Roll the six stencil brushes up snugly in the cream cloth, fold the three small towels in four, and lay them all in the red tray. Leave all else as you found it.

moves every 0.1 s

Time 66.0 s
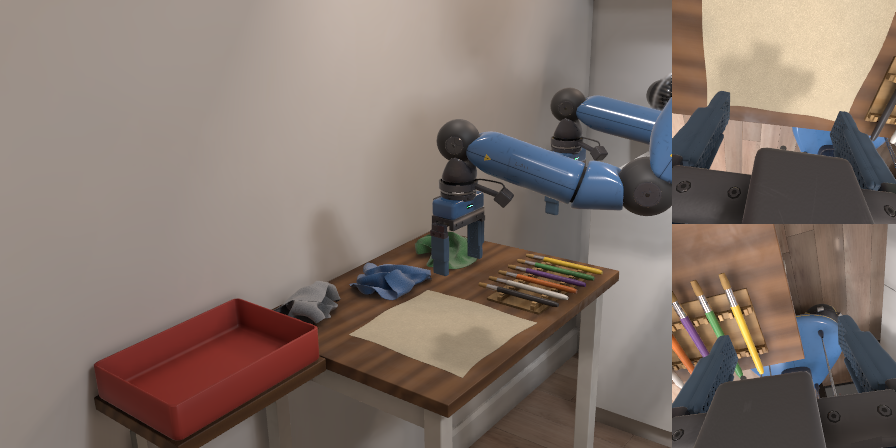C519 R621645672500600500570500571094e693596639 L548640584500600500570500571094e621598558

hold
B501503500
B503510500
B505519500
B507529500
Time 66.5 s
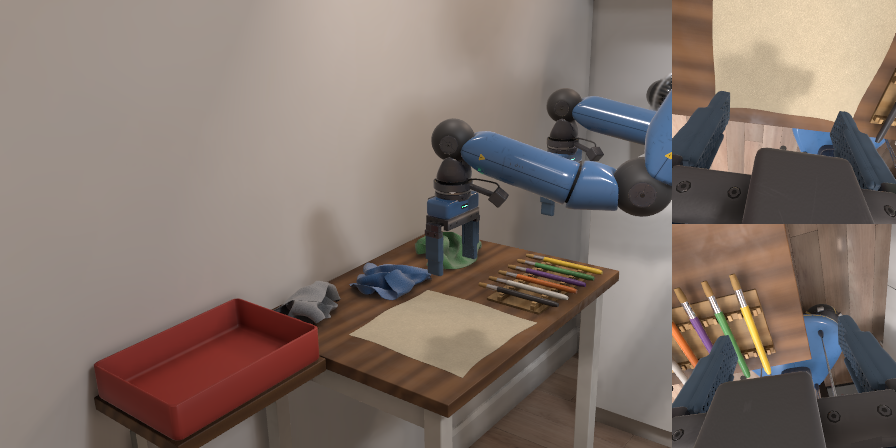C519 R616645670500600500570501571094e689596637 L544640582500600500570501571094e618598556

B510538500
B512546500
B514552500
B515557500
B516560500
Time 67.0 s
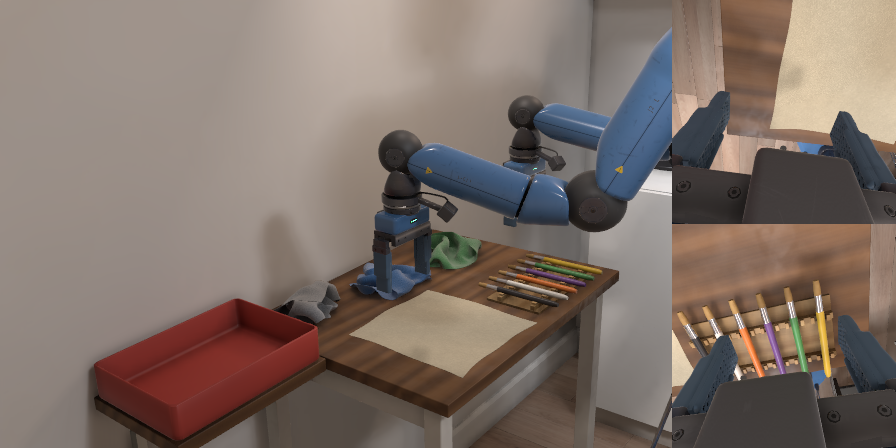C519 R591645654500600500570500571094e666596624 L518640567500600500570500571094e595598542

B517563500
B517565500
B517565500
B516563500
B516560501
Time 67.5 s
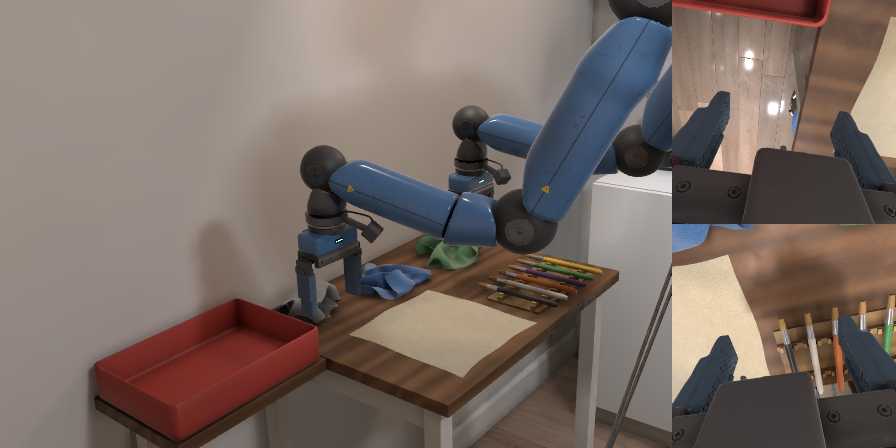C519 R559645635500600500570500571094e635596605 L486641548500600500570500571094e563598523

B515556501
B513550500
B511543499
B509535500
B507527500
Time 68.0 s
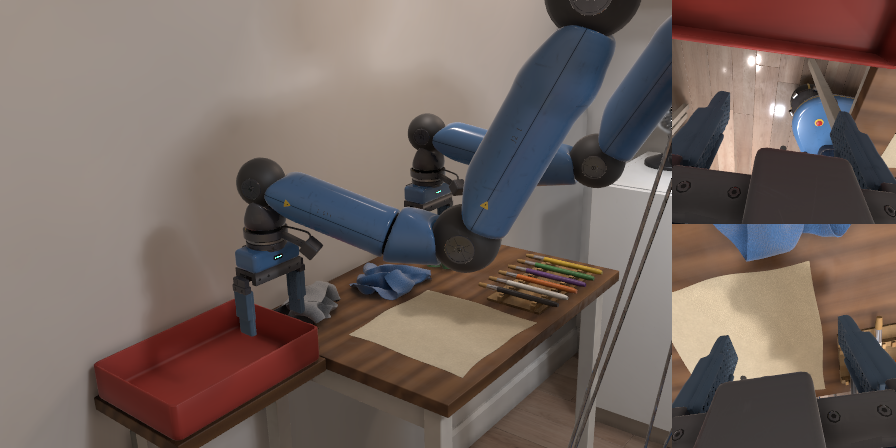C519 R537645622500600500570500571094e612596591 L464641535500600500570500571094e540598509

B505518500
B503509500
hold
hold
hold
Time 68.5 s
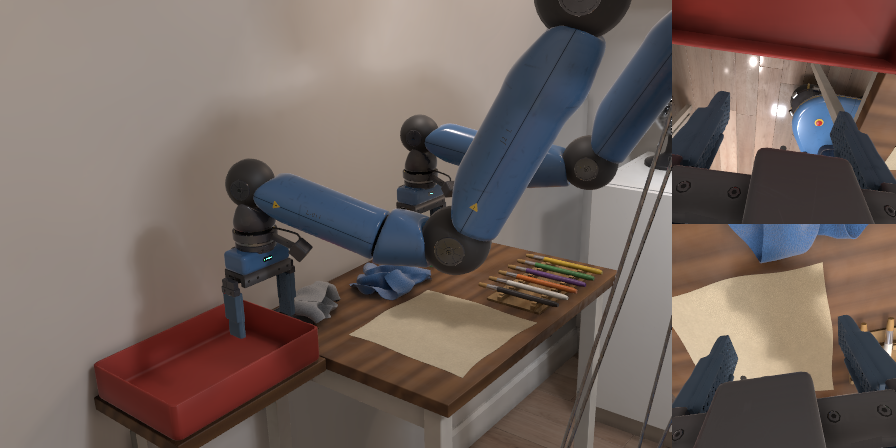C519 R535645621500600500570500571094e607596588 L462640534500600500570500571094e535598507

hold
hold
R514504496500500500490 B500500500
R531508495500499500480
R539509494
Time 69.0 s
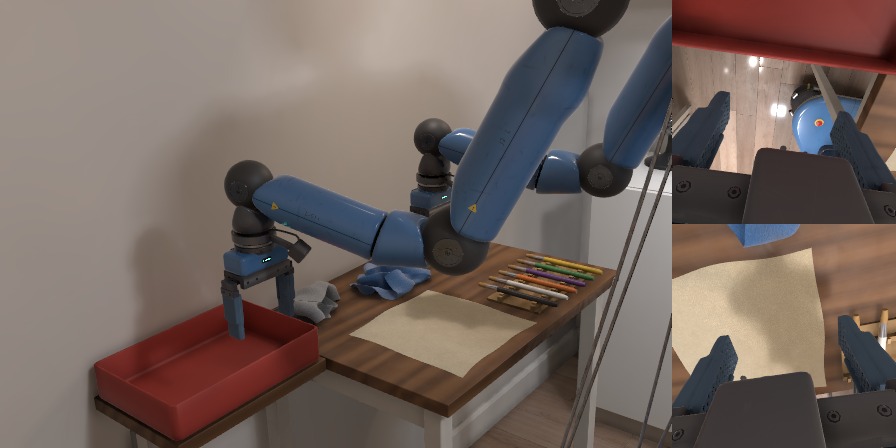C519 R541647620500600500570500572094e613599586 L461641533500600500570500571094e535598507

R539509494500499500470
R538509494
R536510494500499500481
R535510493
R536510493500499499490
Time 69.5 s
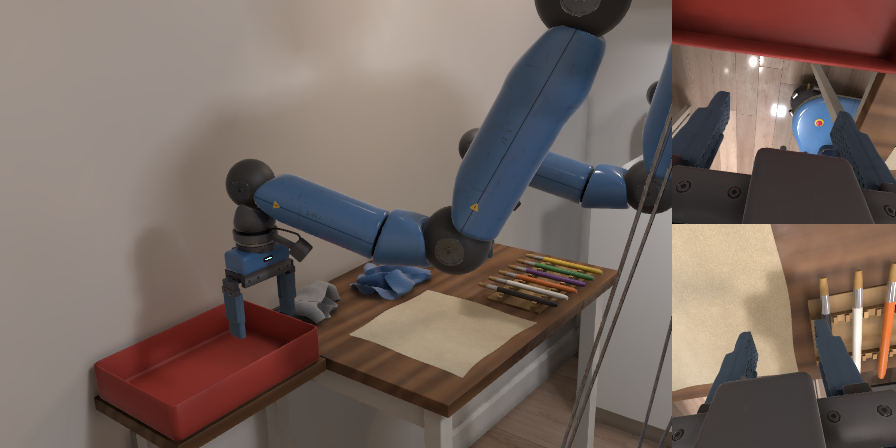C519 R564652616500600500568500573047e632605579 L462641534500600500570500571094e535598507

R537509494 L501499500
R537509494500499500490
R537509494500499500500
R534509494
R521506496
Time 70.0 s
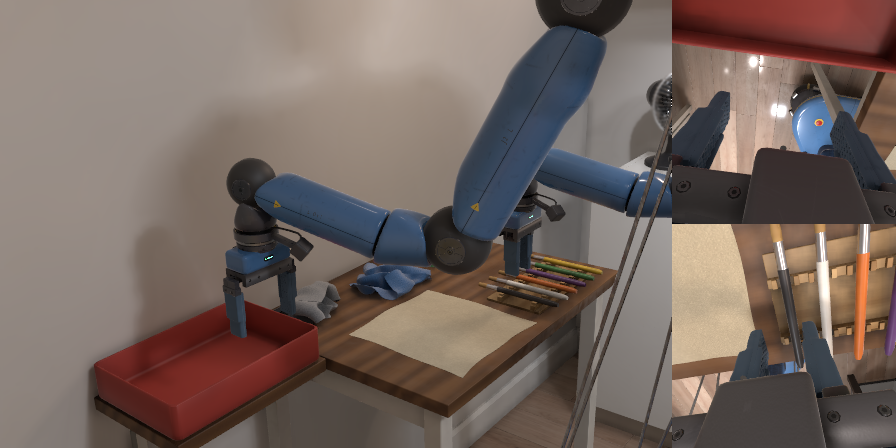C519 R583657613500600500567500574034e648607570 L462640534500600500570500571094e536598507

hold
hold
hold
R501510501500499500497
R503520502500499500496
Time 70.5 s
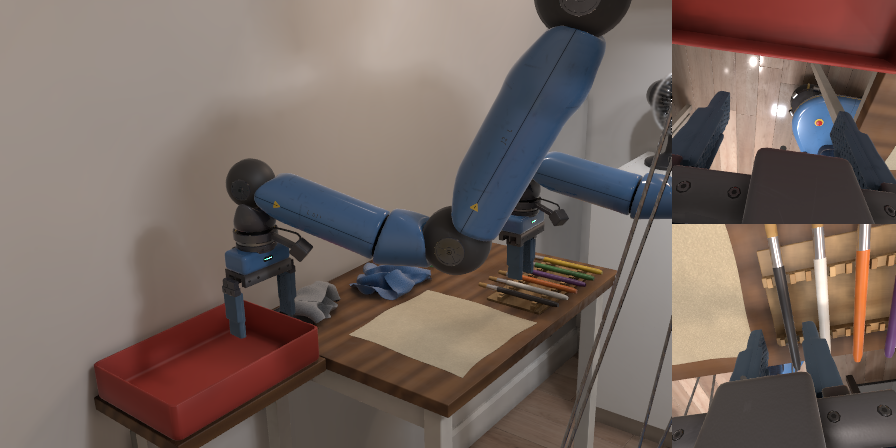C519 R583659613500600500567500574034e650607569 L462640534500600500570500571094e536598507

R503523502
R502521502
R501518501
R501515500
R500512500
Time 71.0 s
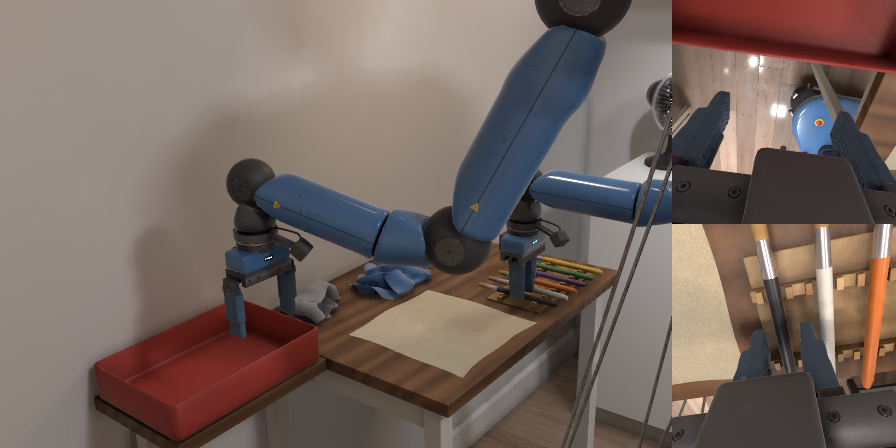C519 R584671614500600500567500575030e650607569 L462640534500600500570500571094e536598507

R500510500
R500506500
hold
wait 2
R500499500500500500496
hold
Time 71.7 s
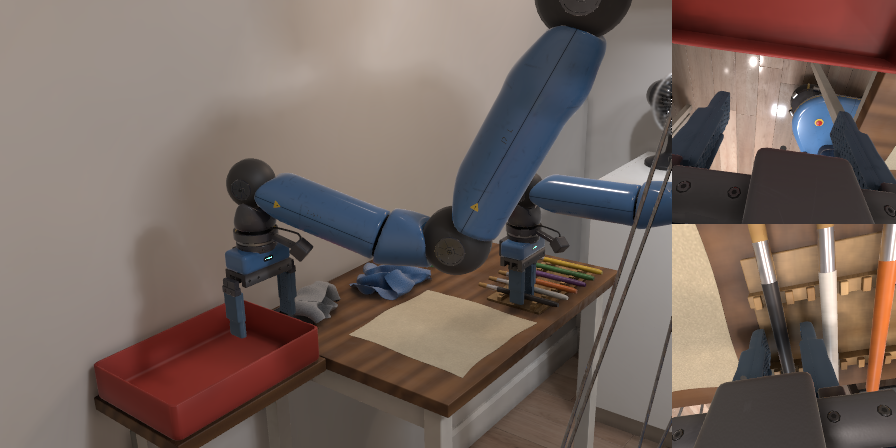C519 R584673614500600500567500575029e650607569 L462640534500600500570500571094e536598507

R500500500
R500500500500500500496
hold
R500500500500500500496
hold
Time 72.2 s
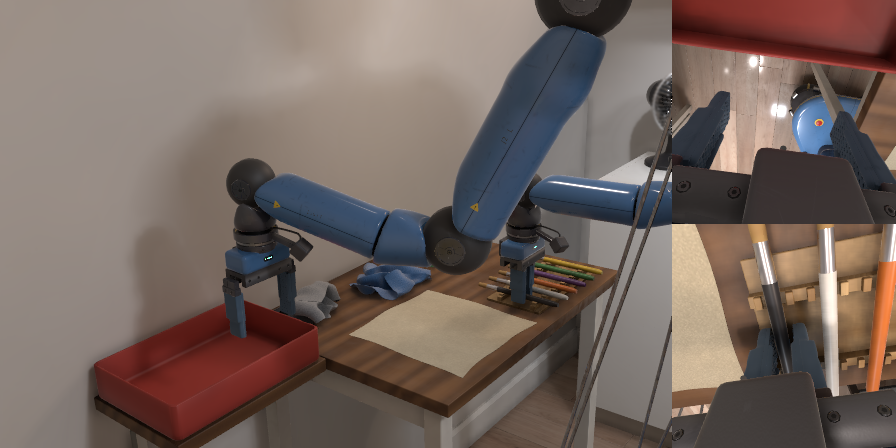C519 R584673614500600500567500575017e650607569 L462640534500600500570500571094e536598507

R500499500500500500496
hold
R500500500500500500496
hold
R500500500500500500497
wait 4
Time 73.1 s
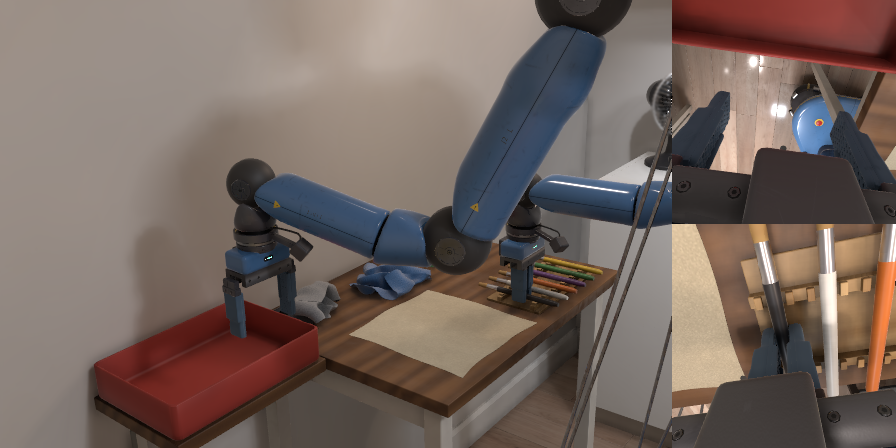C519 R584673614500600500567500575011e650607569 L462640534500600500570500571094e536598507

R501492499
R501483499
R500481499
R499484499500499500500
R496489497500493499500
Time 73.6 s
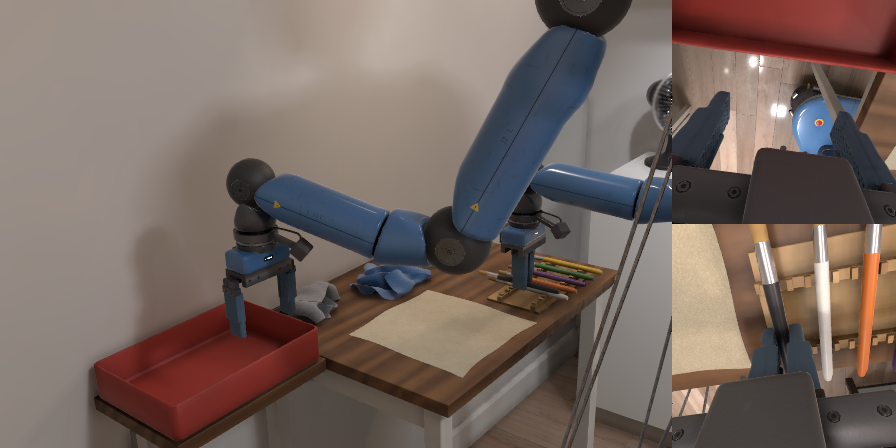C519 R584665613500600500565500576011e651607568 L462640534500600500570500571094e536598507

R493493494500486499500
R490496492500483500500
R489497491500483500500
R488497490500484500500
R487497489500484500500
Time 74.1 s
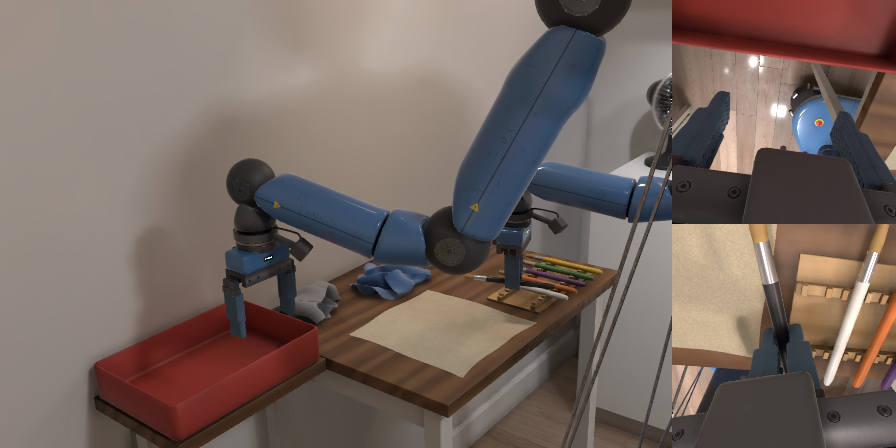C519 R579663609501600500542499591011e648607570 L462640534500600500570500571094e536598507

R486497489499483500500
R486497489499483500500
R486497488500483500500
R485497488500483501500
R486498489500484501500
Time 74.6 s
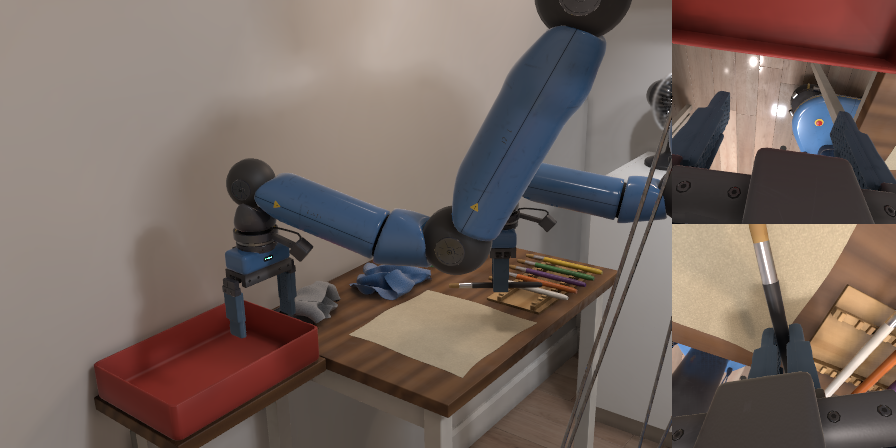C519 R571662603500600500510500599011e644607572 L462640534500600500570500571094e536598507

R487499489500484500500
R487500489499483500500
R487501489499483500500
R487503488500483500500
R487504488500483500500
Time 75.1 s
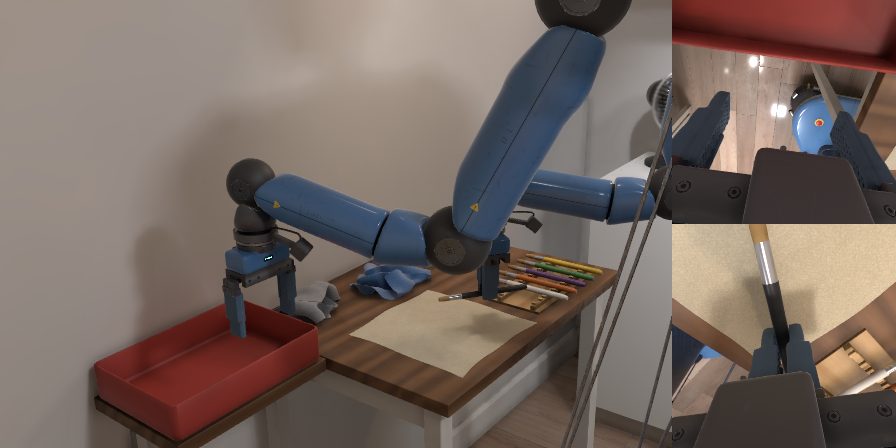C519 R563663596501600500475500597011e640607573 L462640534500600500570500571094e536598507

R486504488500484500500
R487504488500484500500
R487504489500483500500
R487504489499483501500
R489505490499483501500
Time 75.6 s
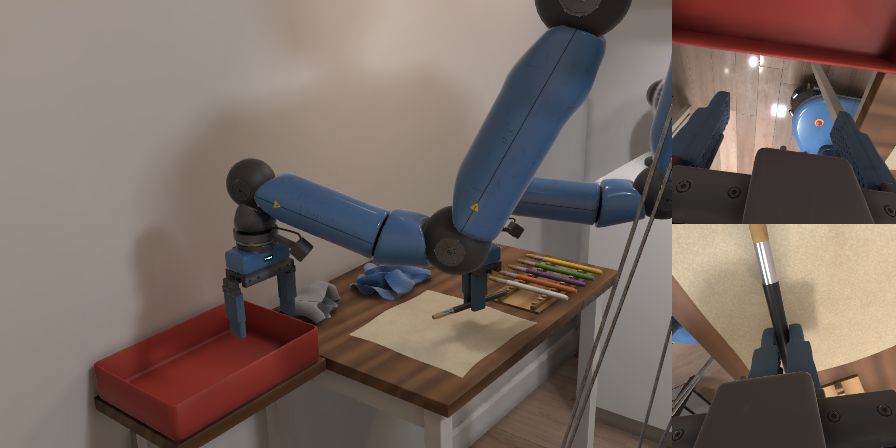C519 R556665590500600500446500584011e634606573 L462640534500600500570500571094e536598507

R490505490500483500500
R491505491500484500500
R492506493500485500500
R496508497500490500500
R499511499
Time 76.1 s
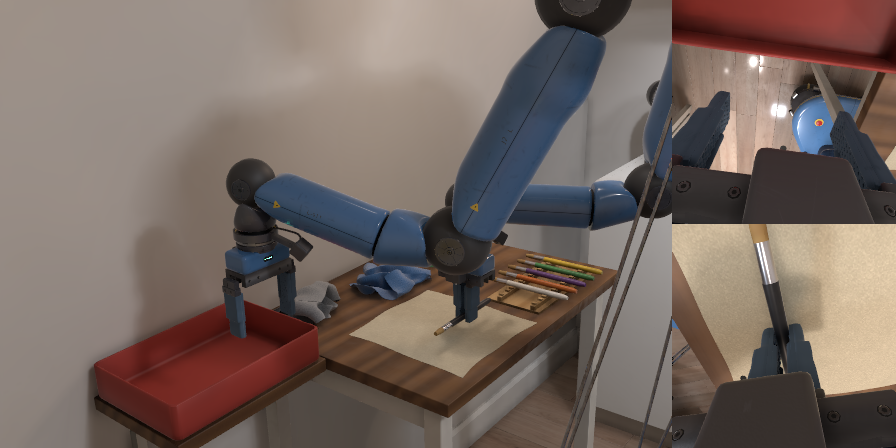C519 R552669586501600500427500568011e630605573 L462640534500600500570500571094e536598507

R500513500
R501512500
R501507500
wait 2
R500500500
R500501500
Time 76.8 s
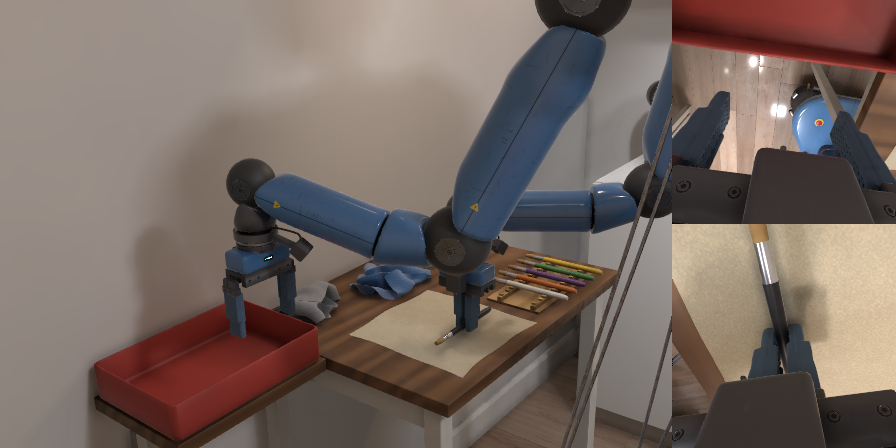C519 R552674586501600500427500568011e630605573 L462640534500600500570500571094e536598507

R500502500
R500502500
R500502500
R500503500
R500503500
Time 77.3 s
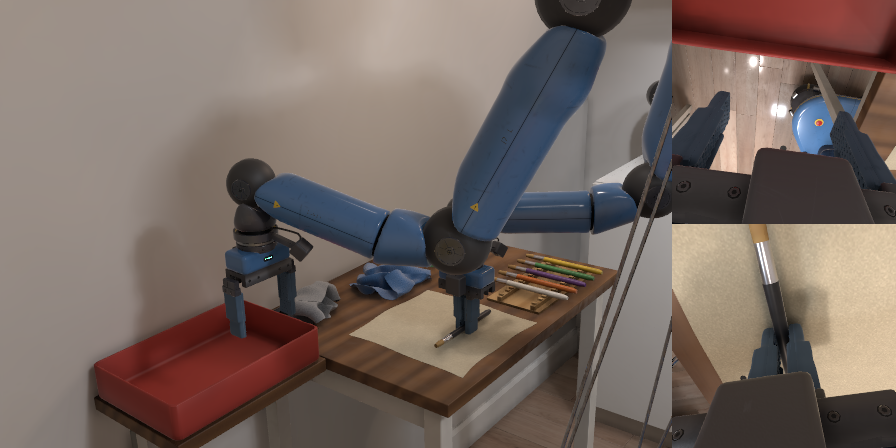C519 R552675586501600500427500568011e630605573 L462640534500600500570500571094e536598507

R500502500
R500502500
R500502500
R500503500
R500504500
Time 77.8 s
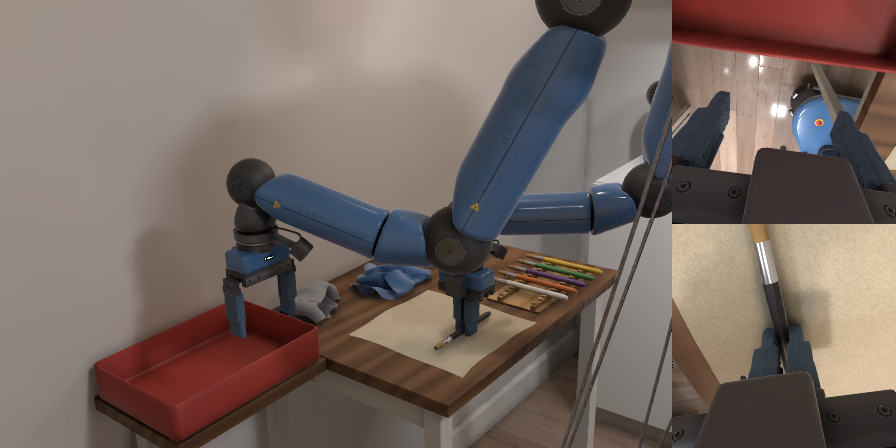C519 R552676586500600500427500568011e629605573 L462640534500600500570500571094e536598507

R500500500
hold
hold
hold
hold
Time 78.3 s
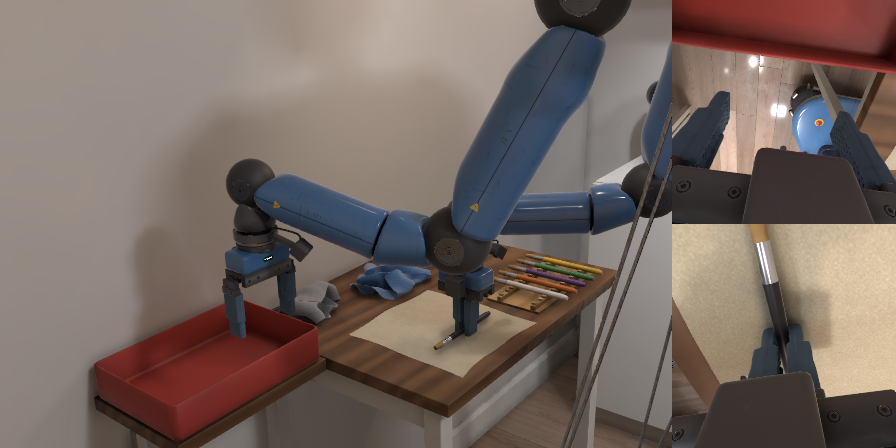C519 R552676586501600500427500568011e629605573 L462640534500600500570500571094e536598507

hold
R501500500500500501509
hold
hold
R500499500
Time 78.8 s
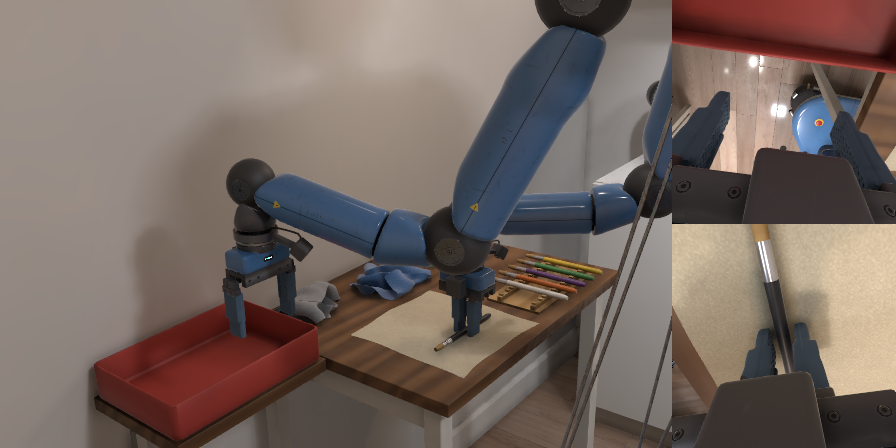C519 R552676586500600500427500568020e630605573 L462640534500600500570500571094e536598507

hold
R500498500500501500504
R501491501
R502483502500500500504
R504477503
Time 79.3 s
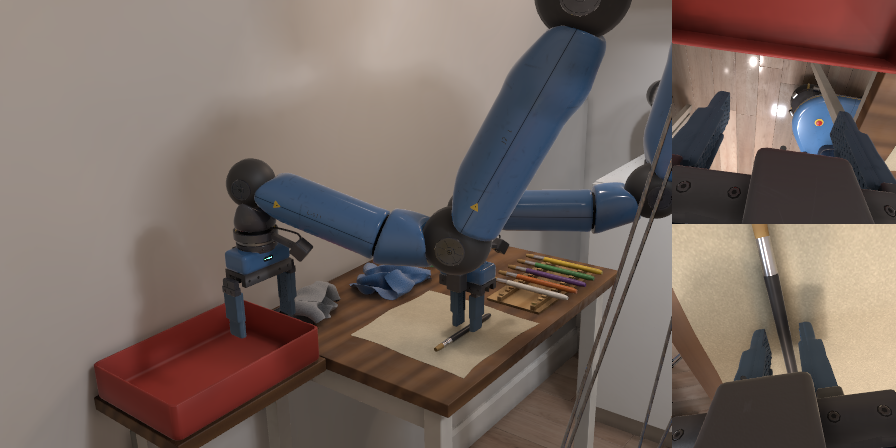C519 R552672587500600500427500569028e631605573 L462640534500600500570500571094e536598507

R504475504
R503483503
hold
hold
hold
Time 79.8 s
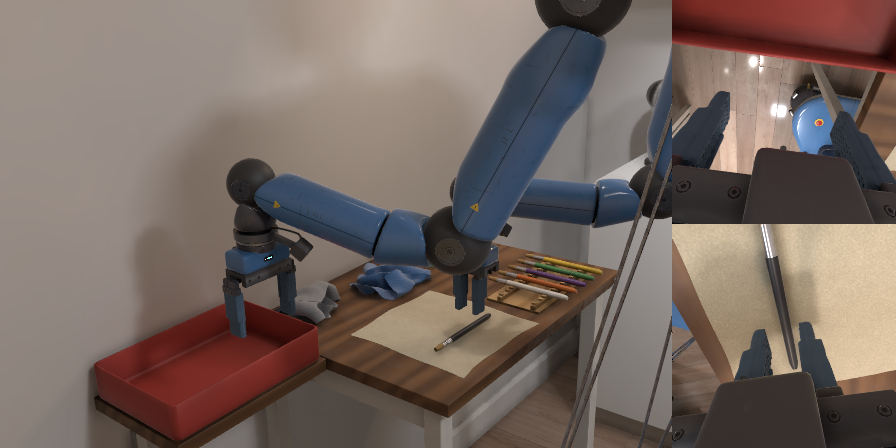C519 R554665588500600500427500569028e632606573 L462640534500600500570500571094e536598507

R505499505500507500500
R512497510500514500500
R515496512500517500500
R514496512500517500500
R514497512500517500500
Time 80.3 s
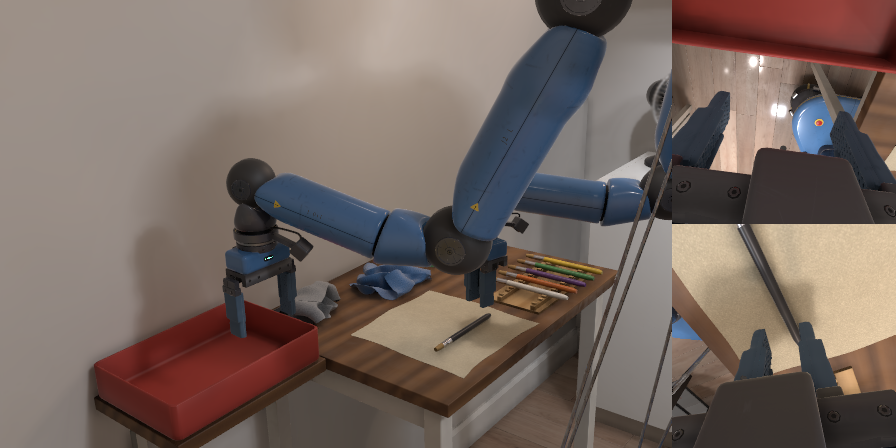C519 R559664593500600500445500584028e637606573 L462640534500600500570500571094e536598507

R514498513500517500500
R514498513500516500500
R514498512500516499500
R514497512500517499500
R515498512500517500503
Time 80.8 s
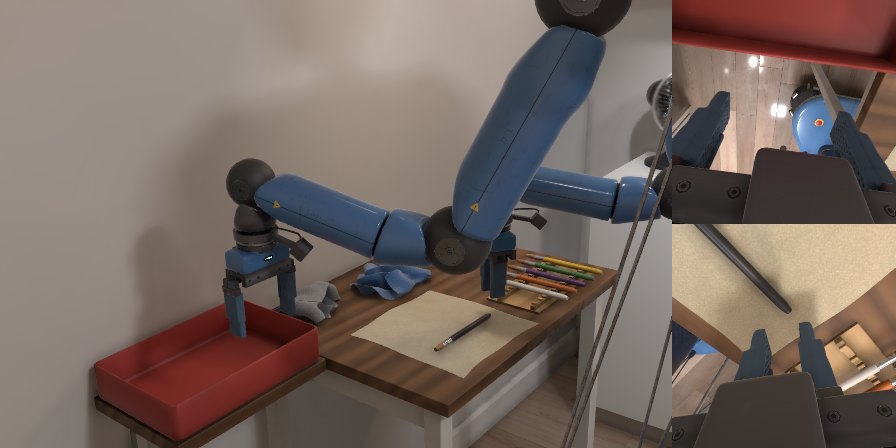C519 R568662600500600500478500597028e642607573 L462640534500600500570500571094e536598507

R514498512500516500500
R514499512501516500500
R515500513501517500500
R515501513500517500500
R515502514500517500500
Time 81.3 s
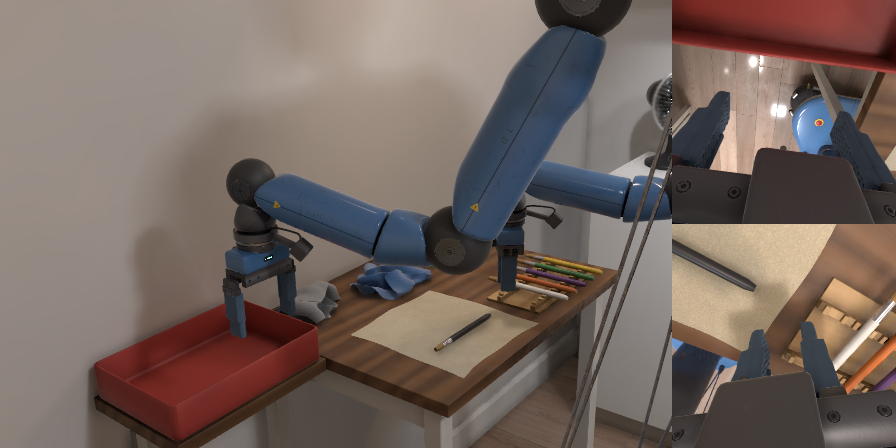C519 R576662607500600500510500600031e647607571 L462640534500600500570500571094e536598507

R516502514500517499500
R517502514500517499500
R517503515500516500500
R516503514500516500500
R516503513500517500500
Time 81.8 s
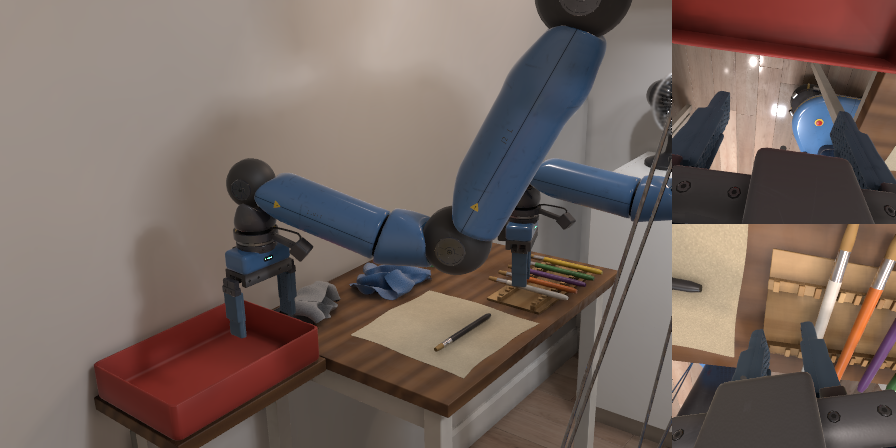C519 R585664615500600499541501591031e649607569 L462640534500600500570500571094e536598507

R515503513501517500500
R513503512501517500500
R511504510500517500500
R510505508500515499500
R506508504500509499500
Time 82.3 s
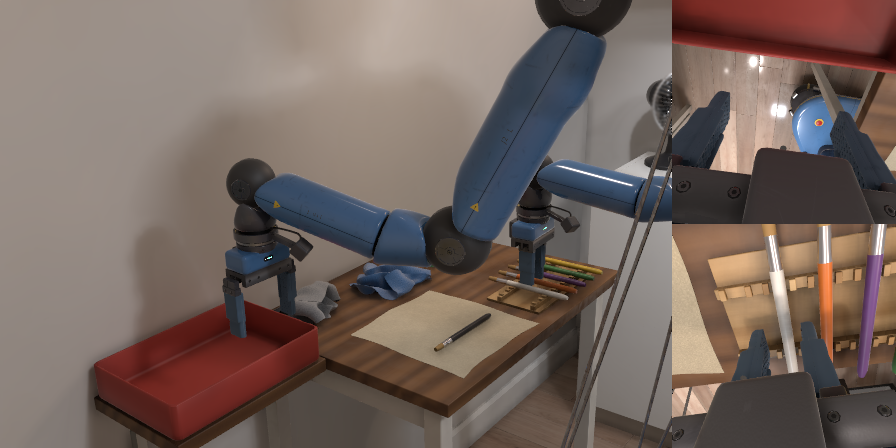C519 R591666620500600500565500576031e651607568 L462640534500600500570500571094e536598507

R502511501500503500500
R500514500
R500515500
R500509500
hold
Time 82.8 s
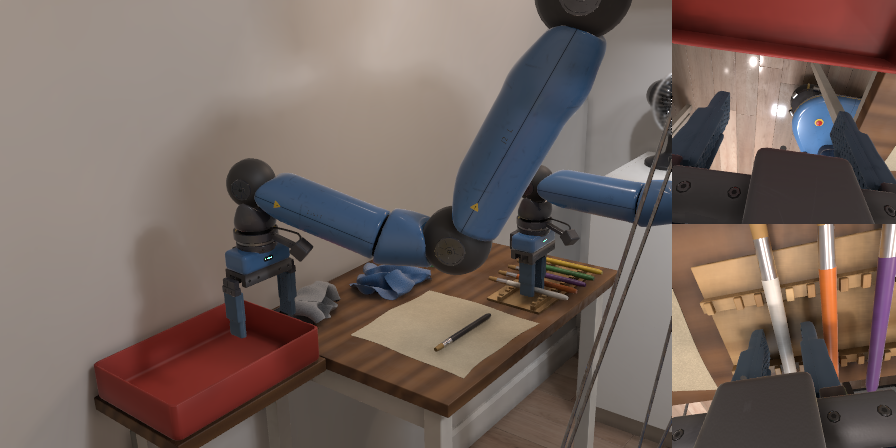C519 R591673621500600500567500574031e650607568 L462640534500600500570500571094e536598507

R500500500
hold
R500500500500500500496
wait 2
R500499500
R500499500500500500496
hold
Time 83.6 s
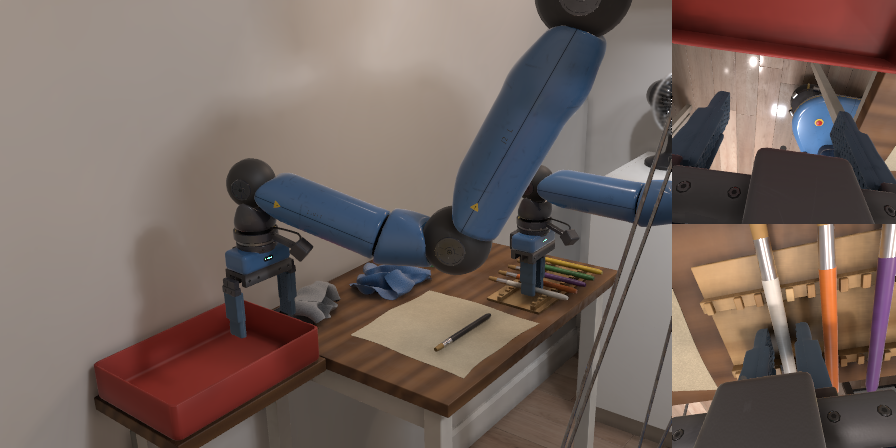C519 R591672621500600500567500574023e650607568 L462640534500600500570500571094e536598507

R500500500500500500496
hold
R500500500500500500496
hold
R500500500500500500496
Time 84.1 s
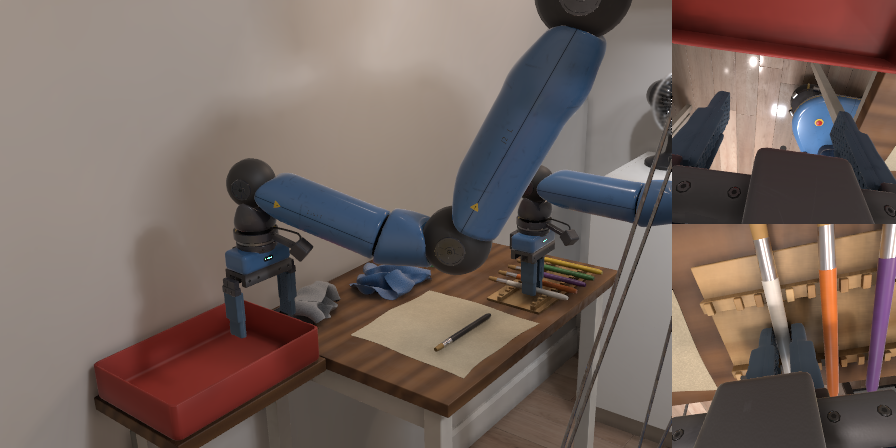C519 R591673621500600500567500574015e650607568 L462640534500600500570500571094e536598507

hold
R500499500500500500497
hold
R500500500
hold
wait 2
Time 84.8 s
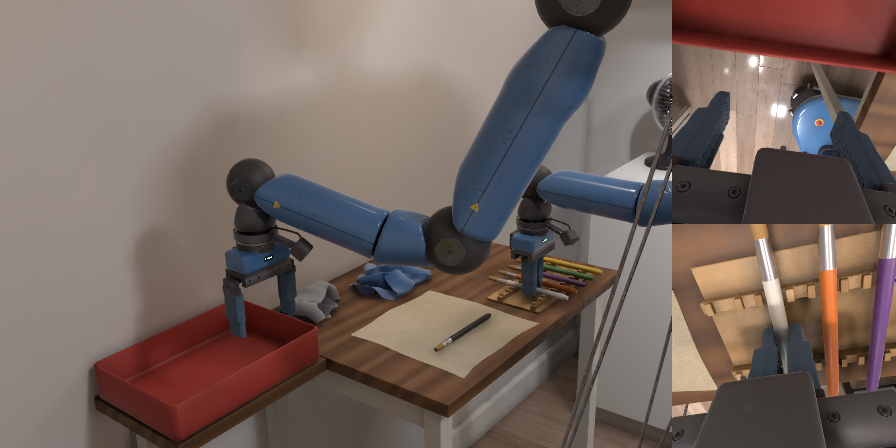C519 R591673621500600500567500574011e650607568 L462640534500600500570500571094e536598507

R501491500
R501482499
R501481499
R500484499500499500500
R496489497500493500500
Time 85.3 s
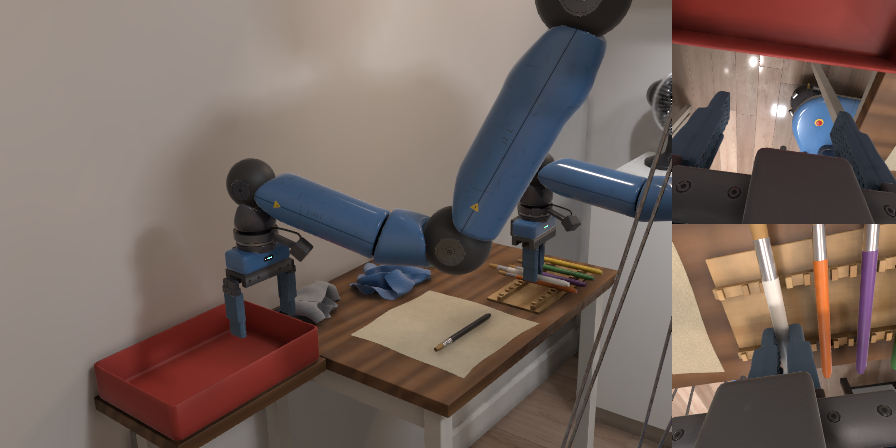C519 R591664620500600500565500576011e651607567 L462640534500600500570500571094e536598507

R492494493500487500500
R488496491500484500500
R486497489500483500500
R484497488500483500500
R483497487500483500500
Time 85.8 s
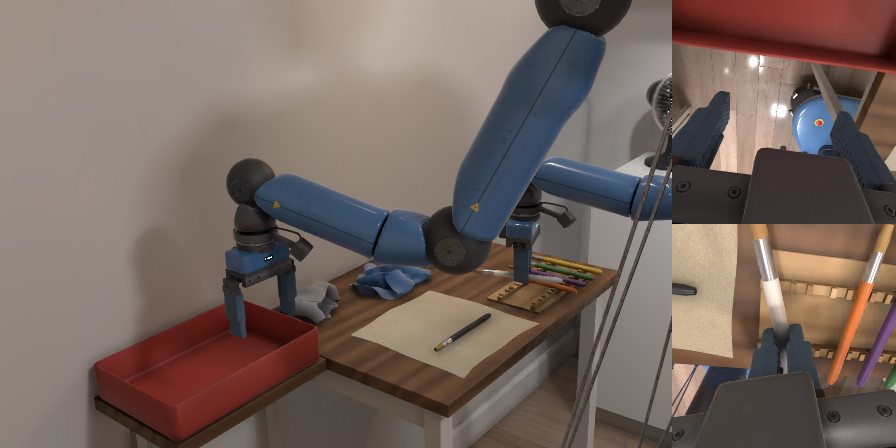C519 R584663615500600500539500592011e650607569 L462640534500600500570500571094e536598507

R482497486500483500500
R482498486500483500500
R482498486500483501500
R482498486500483501500
R482498486500484500500
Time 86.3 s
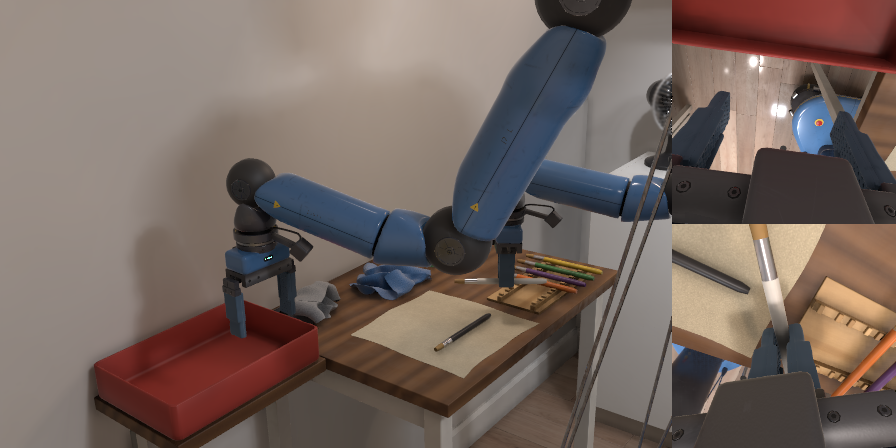C519 R574662607500600501507499600011e646607571 L462640534500600500570500571094e536598507

R482498487500484500500
R483500487500483500500
R485503488500483500500
R485504488500483500500
R485505488499483500500
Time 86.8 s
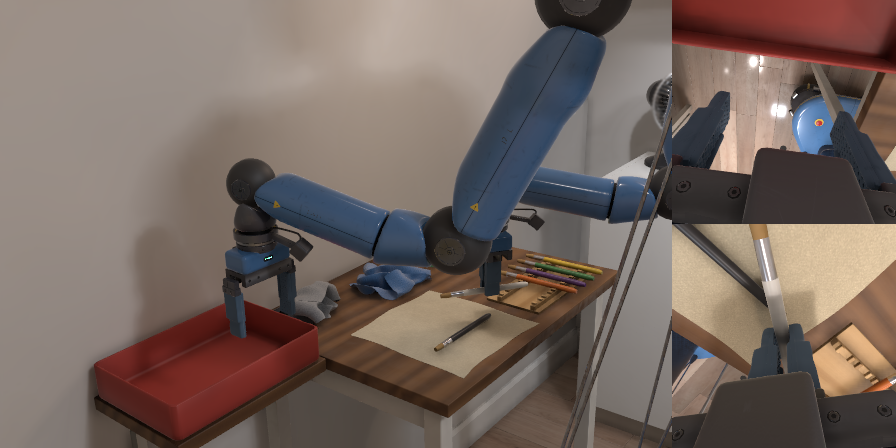C519 R565662601500600501478499598011e641607573 L462640534500600500570500571094e536598507

R484506488499484500500
R484506488500484501500
R485506488500483501500
R485506489500483500500
R484507488500483500500
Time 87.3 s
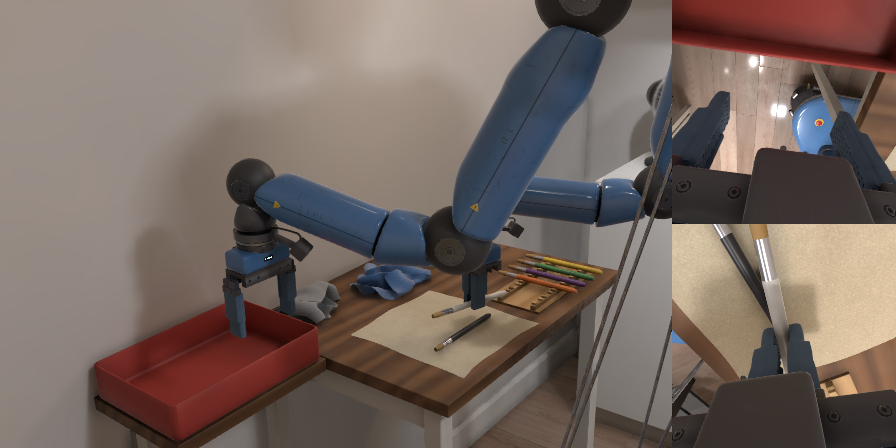C519 R556667594500600501446499584011e634606574 L462640534500600500570500571094e536598507

R484507488500483500500
R485508488500484500500
R486507489500485500500
R492504494500490500500
R497501498
